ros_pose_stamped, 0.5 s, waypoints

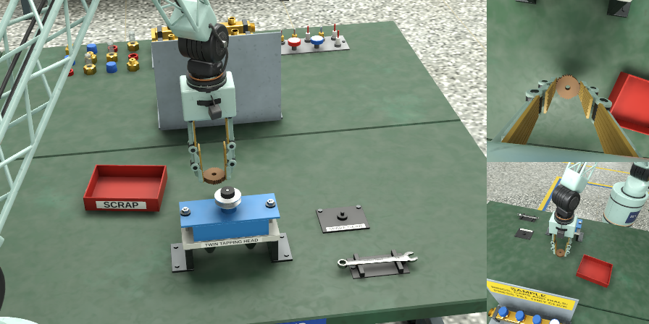R 280 -746 79, -1 -1 -100, 61 79 -1, 51. Base. Camera -879 233 1137, 60 -56 -57, -69 -72 -3
pose: {position: {x: 0.2802, y: -0.7463, z: 0.0791}, orientation: {x: -0.322, y: -0.947, z: 0.006, w: 0.002}}
gripper: {position: 0.0512}
base: {forward: 0.0000, left: 0.0000, turn_left: 0.000}

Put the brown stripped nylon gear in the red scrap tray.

pose: {position: {x: 0.4309, y: -0.6106, z: 0.0873}, orientation: {x: -0.322, y: -0.947, z: -0.001, w: 0.001}}
gripper: {position: 0.0419}
base: {forward: 0.0001, left: 0.0001, turn_left: 0.000}
